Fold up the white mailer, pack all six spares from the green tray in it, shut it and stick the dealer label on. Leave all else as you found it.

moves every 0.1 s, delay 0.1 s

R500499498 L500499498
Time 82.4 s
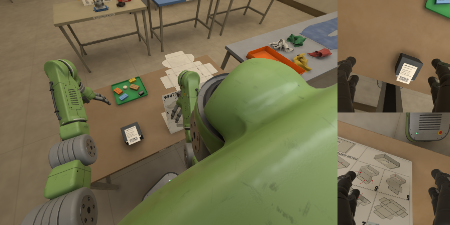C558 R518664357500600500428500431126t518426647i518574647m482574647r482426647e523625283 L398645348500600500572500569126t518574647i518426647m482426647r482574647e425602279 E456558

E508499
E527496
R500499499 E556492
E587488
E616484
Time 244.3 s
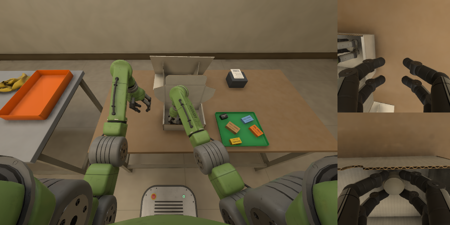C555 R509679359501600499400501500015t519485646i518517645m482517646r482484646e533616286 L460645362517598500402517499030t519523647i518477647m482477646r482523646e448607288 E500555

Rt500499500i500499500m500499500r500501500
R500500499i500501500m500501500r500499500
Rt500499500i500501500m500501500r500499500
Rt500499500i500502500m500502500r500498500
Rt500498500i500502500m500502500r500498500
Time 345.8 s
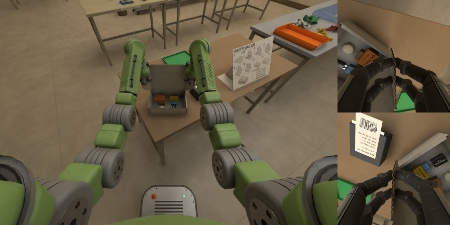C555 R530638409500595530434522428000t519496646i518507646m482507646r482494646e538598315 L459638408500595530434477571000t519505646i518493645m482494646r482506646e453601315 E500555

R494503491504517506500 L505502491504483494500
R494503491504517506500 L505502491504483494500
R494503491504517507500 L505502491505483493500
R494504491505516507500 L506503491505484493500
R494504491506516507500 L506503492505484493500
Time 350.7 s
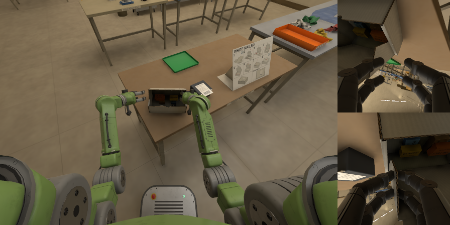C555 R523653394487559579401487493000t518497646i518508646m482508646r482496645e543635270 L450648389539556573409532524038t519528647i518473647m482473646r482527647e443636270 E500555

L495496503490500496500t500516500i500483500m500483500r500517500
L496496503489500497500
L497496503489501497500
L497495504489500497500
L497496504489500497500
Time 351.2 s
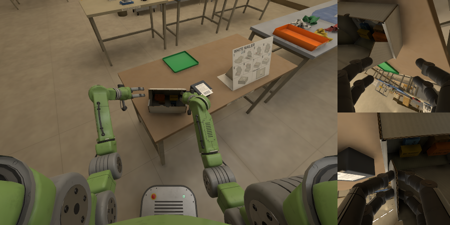C555 R523653394487559579401487493000t518496646i518508646m482508646r482496645e543635270 L448646390545565561412543518075t519546647i518455647m482455646r482545647e439630280 E500555

L497496504490500496500
L498496504490500496500
L498496505490500497500
L498496505489501497500
L499496505488501496500
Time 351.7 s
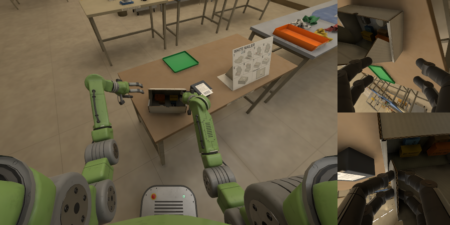C555 R523653394487559580401487493000t518496646i518508646m482508646r482496645e543635270 L446645393549572549415551510075t519546647i518454647m482454646r482546647e435622290 E500555

L499496505487500496500
Rt500528482m500457463r500537473 L500496505486500496500
L501496505486500495500t500505500i500494500m500494500r500506500
L502496506487500495500t500511500i500489500m500489500r500511500
L504498506488500496500t500515500i500485500m500485500r500515500
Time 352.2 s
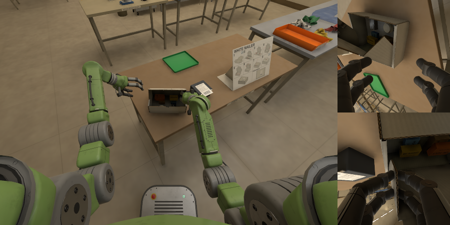C555 R523653394487559579401487493000t518496646i518508646m482508646r482496645e543635270 L446644395557577528420560495080t519548647i518452647m482452646r482548647e432610303 E500555

L507498505490500497500
L508499504492500498500
L509500503493500498500
L509501502494500498500
L509501502494500498500
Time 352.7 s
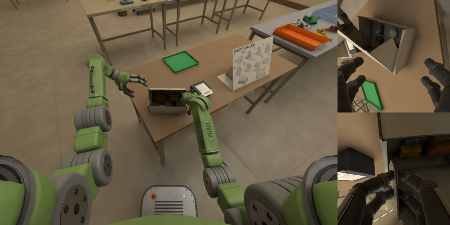C555 R523653394487559579401487493000t518496646i518508646m482508646r482496645e543635270 L450644398561578514424563485106t519561647i518439647m482439647r482561647e430600313 E500555

L509501502494500498500
L509500502495500498500
L509501501495500499500t500504500i500495500m500495500r500505500
Ri500456464m500456462r500537474 L510502501495500499500
L514504500496500499500m500496500
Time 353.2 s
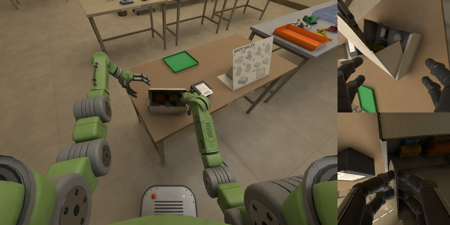C555 R523653394487559579401487493000t518496646i518508646m482508646r482496645e543635270 L455645399564577506426564478111t519563647i518437647m482437647r482563647e431594319 E500555

L518505500r500501500
L519507498501501499500i500501500m500501500r500499500
L516509496503503498500
L510508496504503498500
hold
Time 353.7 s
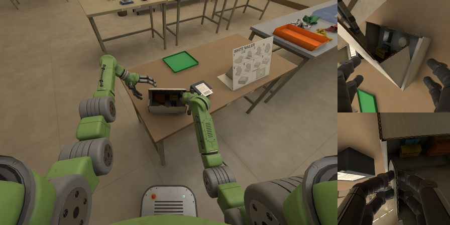C555 R523653394486559580401487493000t518496646i518508646m482507646r482496645e543635270 L463649399566575504427565480114t519565647i518435647m482435647r482565647e434595320 E500555

hold
hold
Rt500515492i500474485m500474484r500520489
Rt500499500i500499500m500499500r500501500
Ri500501500m500501500r500499500
Rt500499500i500501500m500501500r500499500
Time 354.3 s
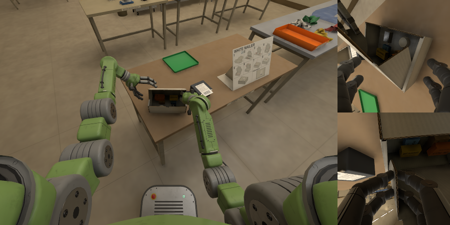C555 R523653394487559580401487493000t518495646i518509647m482509647r482494646e543635270 L463649399567575505427566482114t519566647i518435647m482435647r482565647e435596320 E500555

Rt500499499i500502499m500501499r500498499
Rt500498499i500502499m500501499
Rt500492500i500507500m500506500r500492501
Rt500491500i500505500m500506500r500492501
Rt500491500i500503500m500504500r500494501
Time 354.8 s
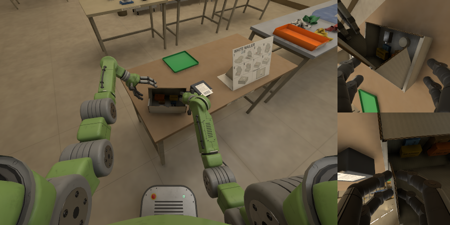C555 R523654394486559579401487493009t518488646i518514646m482513646r482490646e543635269 L463649399567575505427566481115t519566647i518435647m482435647r482565647e435596319 E500555

Rt500496500m500501500
R502495494500499501500t500500501m500499500
R504489487500498502500
R509488484500497503500t500496500i500506500m500506500r500493500
R517491487500495505500t500495500
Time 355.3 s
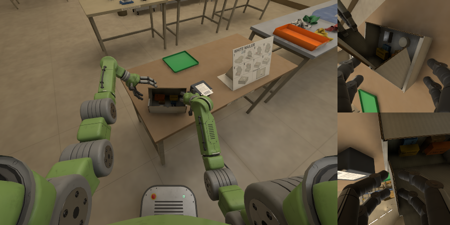C555 R524651390484559579402485491016t518484647i518515646m482515646r482486646e543635267 L463649398567574505427566481115t519566647i518435647m482435647r482565647e435596319 E500555

R523495492500493507500 Li500501500
R527498496501491508500
R529500499501491508500
R530500500500491508500
R523498499497493509500t500498500i500502500m500501500r500498500 L501500498501501500500t500499500
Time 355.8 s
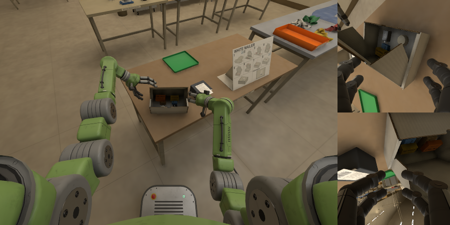C555 R535649388467555576406474479026t518479647i518521646m482522647r482479646e548635265 L463649399567575505427566481114t519566647i518435647m482435647r482565647e435596320 E500555

R512496498491496510500m500501500 L501501497501501499500
R504495498486498510500 L501502497502501498500
R501494498484499511500 L500503497502501498500
R501494498484499511500 L500503497502501498500
R502495498485498511500 L501503497502501498500
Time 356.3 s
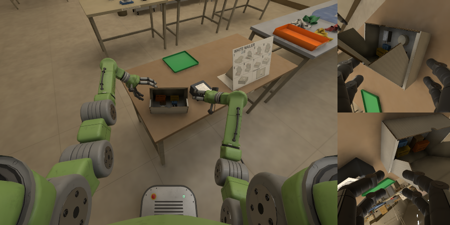C555 R541648387451560563415452479030t518477647i518523646m482523647r482477646e553631275 L463650398568573505429568484115t519565647i518434646m482435647r482565647e434598319 E500555

R502495497485498511500 L501503497503501498500i500503501
R501494497485499511500 L501502497503501498500i500504501
R500494498484499511500 L501502496502501498500
R500495498484498511500 L501503496502500498500i500505501
R499495498485498511500 L501503497502500498500t500498501i500506502m500504501r500497501
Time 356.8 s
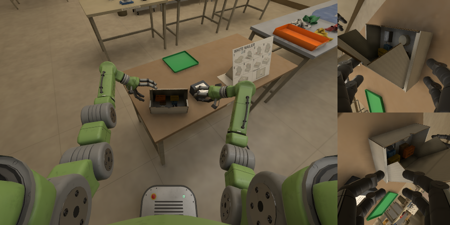C555 R540645385435563542429430496030t518477647i518523646m482523647r482477646e558623285 L464652397572569507432572488115t519564647i518434646m482435647r482565647e433600317 E500555

R497495498485499512500 L501502497502501498500t500493501i500512503m500511502r500490502
R496495497485499512500 L501502497503501499500
R496496497485498511500 L501503497503501499500i500511502r500492501
R496496498485498511500 L501503497502501498500t500504499i500499499m500493498r500506498
R494495498485499511500 L501503497502501498500
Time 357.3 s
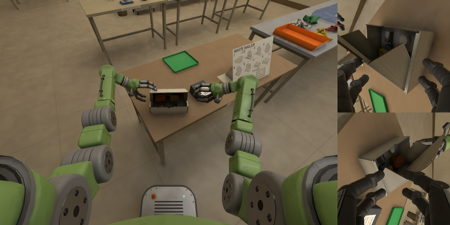C555 R538643384421557522445418516030t518477647i518523646m482523647r482477646e562614296 L464653397574566509434575492103t519558648i518439648m482445648r482555648e433604315 E500555

R493496497485499511500 L501503497502500498500m500493498r500507498
R492496497485498511500 L501502497503500498500
R493495497485498511500 L501502497503501498500
R492495497484499511500 L501502497502501498500i500503500
R492496497485499511500e504494518 L501502497502500498500e499499502
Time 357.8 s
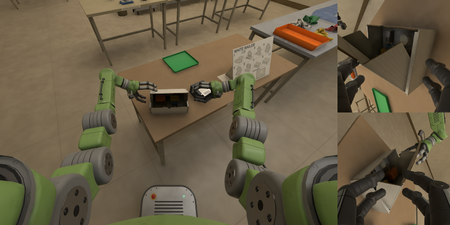C555 R534640383410543506463416539030t518477647i518523646m482523647r482477646e566605305 L465655396577563511437578495113t519563647i518434646m482438646r482563646e433606314 E500555

R492496496485499511500e504500517 L501503497503500499500i500504501
R494497497488499509500 L501502497502501499500i500505501
Li500506502
R499498498e500502503 L500499498501500500500e500497503
Li500506502
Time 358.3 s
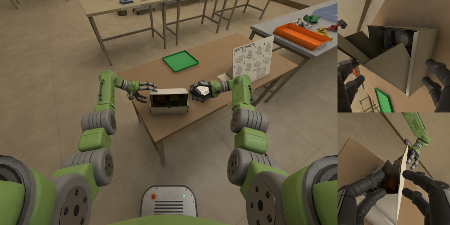C555 R531638382405530497474421555030t518477647i518523646m482523647r482477646e567602312 L465655396579561512439579497112t519563647i518435646m482438646r482563646e432606313 E500555

Le500505502
Li500506502
L500500499
hold
R499498498 Li500506501
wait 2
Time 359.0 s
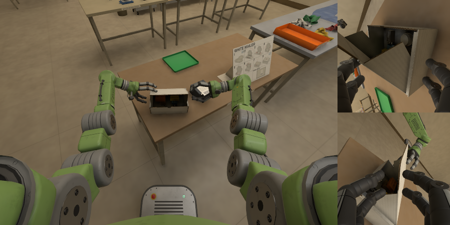C555 R531638382405530497473421555030t518477647i518523646m482523647r482477646e567603311 L465655396579560513439579498111t519563647i518436647m482438646r482563646e432606312 E500555

Li500506501
Li500506501
R498499498
R490498498499499500500t500504499i500494499m500494499r500506499 Li500506501
R481497497498498500500t500501500i500499500m500499500r500501500
R476496497498497500500t500505498i500494498m500493498r500506498
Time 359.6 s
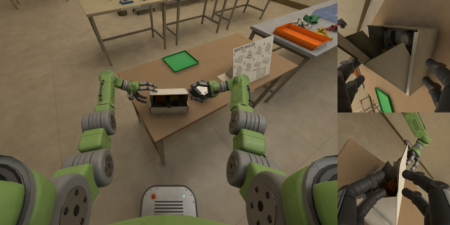C555 R528637381405530496473421556027t518478646i518521646m482521646r482479646e566603311 L465655396579561513439579498110t519563647i518437647m482438646r482563646e432606313 E500555

R477496497499497500500t500499501i500502501m500502501r500498501
R486497497
R496499498t500498501r500497501
Rm500502500
Rt500504500i500497500m500496500r500503500
